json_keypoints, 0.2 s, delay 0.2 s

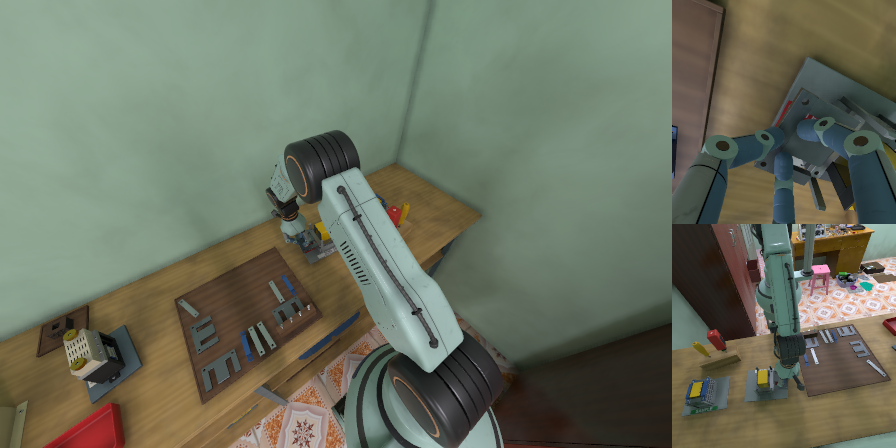R 569 -41 72, -2 -12 -99, -15 -98 12, 19, tips 0 -9 146, 19 11 147, -19 11 147. Base. Camera 34 164 768, 55 -39 -73, -58 -82 0
{"arm": {"points": [571.0, -26.8, 191.2, 571.9, -21.2, 69.7, 566.1, -60.0, 74.3], "thumb": [0.0, -8.7, 145.6], "index": [19.3, 10.9, 146.6], "middle": [-19.5, 11.1, 146.9]}, "base": [0.0, 0.0, 0.000]}

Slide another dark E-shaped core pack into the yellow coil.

{"arm": {"points": [569.7, -31.3, 190.6, 570.3, -33.7, 70.0, 566.7, -58.0, 73.0], "thumb": [0.0, 8.3, 134.9], "index": [-4.7, -3.1, 131.6], "middle": [5.5, -3.0, 131.8]}, "base": [0.0, -0.1, 0.000]}
